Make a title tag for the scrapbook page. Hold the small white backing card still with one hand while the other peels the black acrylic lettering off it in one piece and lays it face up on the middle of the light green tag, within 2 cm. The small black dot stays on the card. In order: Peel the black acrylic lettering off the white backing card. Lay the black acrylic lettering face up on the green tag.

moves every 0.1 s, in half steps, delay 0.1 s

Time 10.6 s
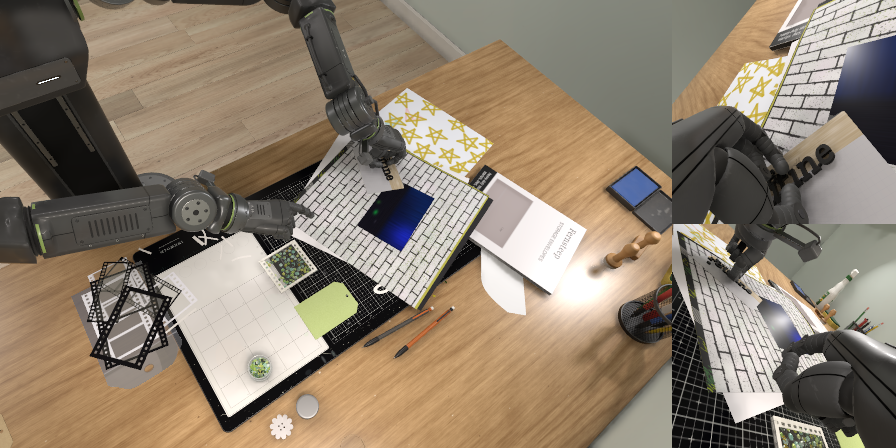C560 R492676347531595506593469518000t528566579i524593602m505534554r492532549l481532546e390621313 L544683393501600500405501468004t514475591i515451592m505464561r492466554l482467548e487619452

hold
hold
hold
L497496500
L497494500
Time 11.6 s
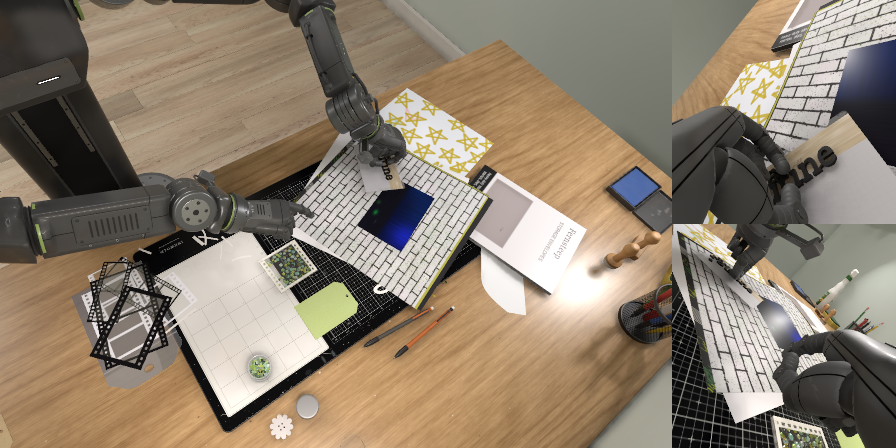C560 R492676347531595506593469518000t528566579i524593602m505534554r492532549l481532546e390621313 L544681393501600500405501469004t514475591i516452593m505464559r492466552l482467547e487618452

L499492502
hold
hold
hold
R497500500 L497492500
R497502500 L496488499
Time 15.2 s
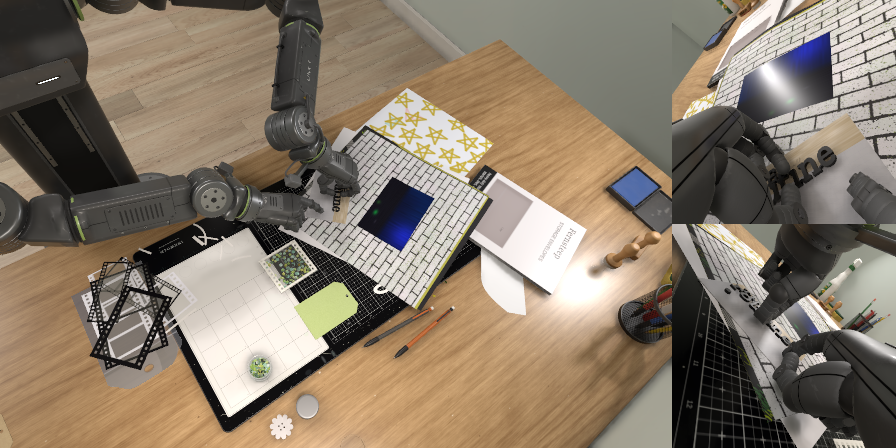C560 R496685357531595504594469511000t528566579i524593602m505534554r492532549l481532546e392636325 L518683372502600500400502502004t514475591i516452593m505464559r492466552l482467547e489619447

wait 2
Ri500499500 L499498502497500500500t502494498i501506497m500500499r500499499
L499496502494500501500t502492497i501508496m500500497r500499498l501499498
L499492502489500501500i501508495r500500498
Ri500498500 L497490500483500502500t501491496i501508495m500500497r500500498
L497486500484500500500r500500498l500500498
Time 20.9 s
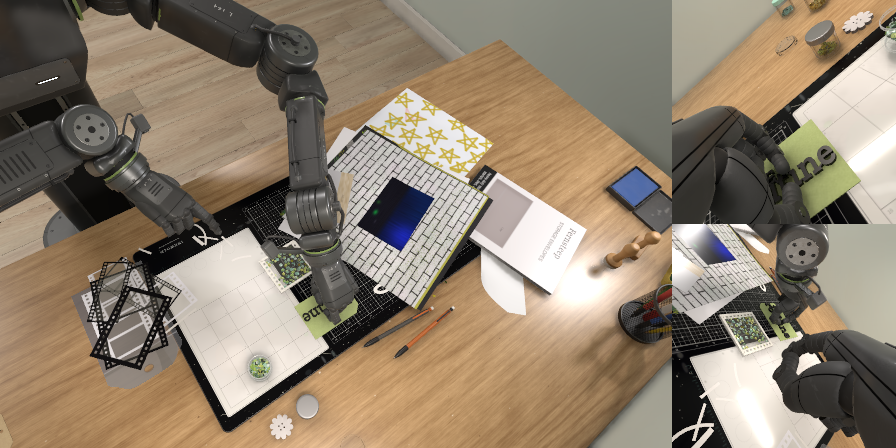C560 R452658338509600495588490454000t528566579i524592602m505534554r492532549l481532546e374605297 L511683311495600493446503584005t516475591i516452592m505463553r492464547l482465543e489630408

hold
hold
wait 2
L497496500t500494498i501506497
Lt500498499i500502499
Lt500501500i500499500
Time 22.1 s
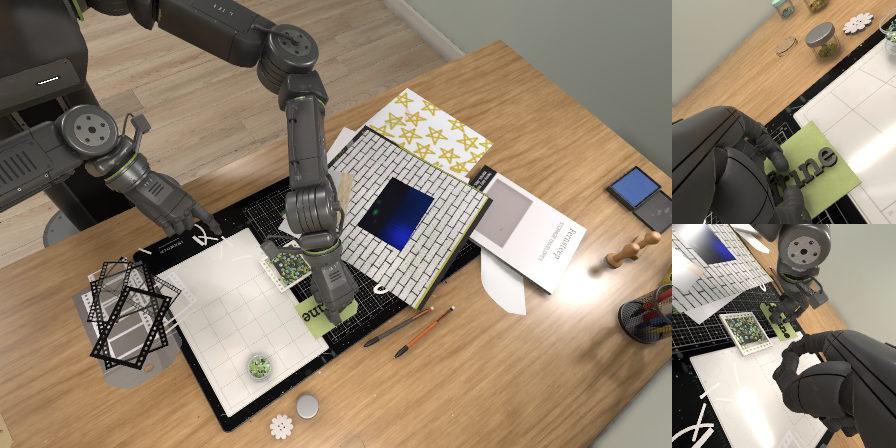C560 R452658338509600495588490454000t528566579i524592602m505534554r492532549l481532546e374605297 L511682311495600494446503584010t515478591i516448592m505463554r492464548l482465543e489630408

L497458503501500498500t498513503i498486501m500500505r500501503
L495440506503500497500t499507502m500500504r500500502
L491414518504500495500t499503500i499496501m500500503r500500502l500500501
L486394533507500495500l500500501
L480388556508500493500r500500502
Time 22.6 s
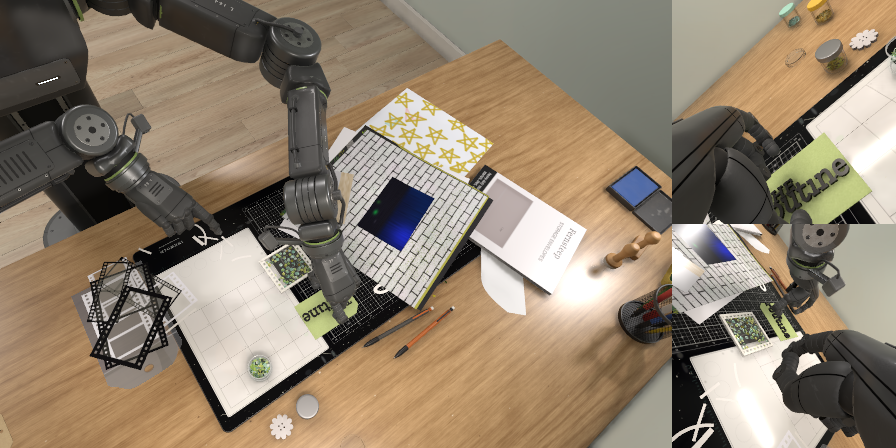C560 R452658338509600495588490454000t528566579i524592602m505534554r492532549l481532546e374605297 L511674312496600495446502584033t513493593i513430593m505463561r492466553l482466548e491626409

L476392571508498493500r500500502l501501502
L476414571507498495500
L479438560505500497500
L485464537504500498500
hold
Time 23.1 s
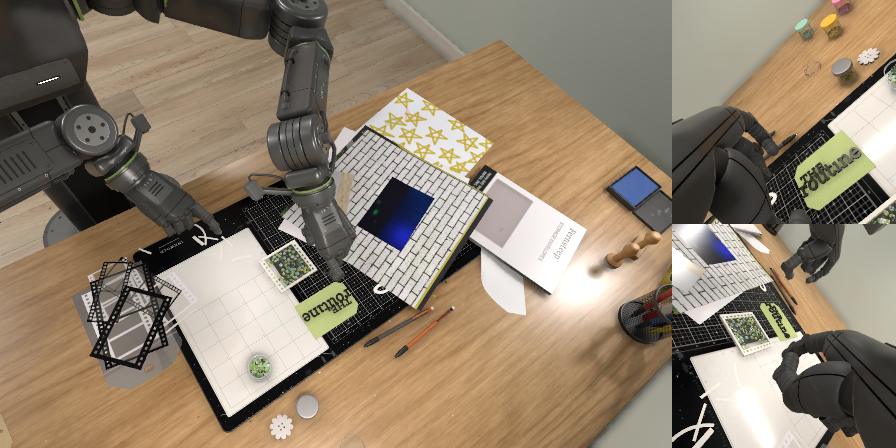C560 R452658338509600495588490454000t528566579i524592602m505534554r492532549l481532546e374605297 L508655324500600498445501583034t513493592i513429593m505463562r492466555l482467550e494619420

L494494508503500500500
hold
hold
hold
hold
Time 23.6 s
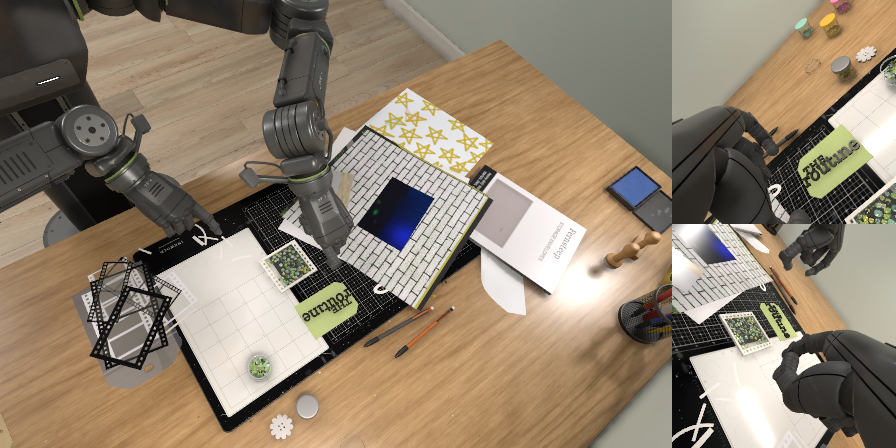C560 R452658338509600495588490454000t528566579i524592602m505534554r492532549l481532546e374605297 L507653326500600500445500584034t513493592i513429593m505463562r492466555l482467550e494618421

hold
hold
hold
hold
hold
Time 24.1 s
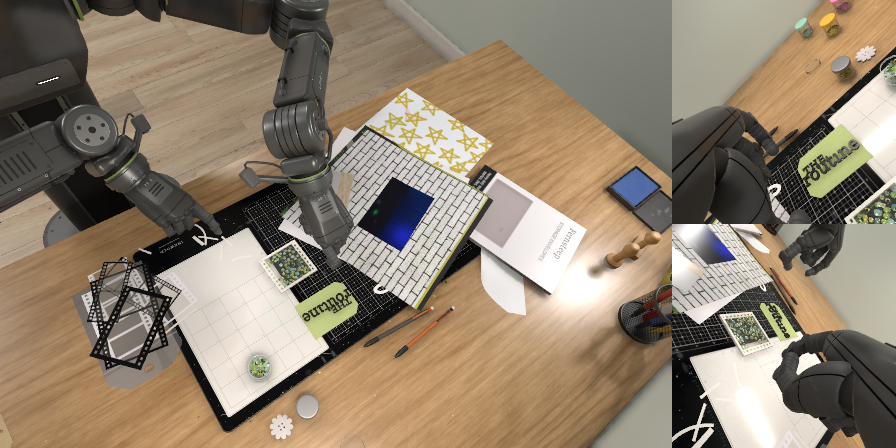C560 R452658338509600495588490454000t528566579i524592602m505534554r492532549l481532546e374605297 L507653326500600500445500584034t513493592i513429593m505463562r492466555l482467550e494618421

done
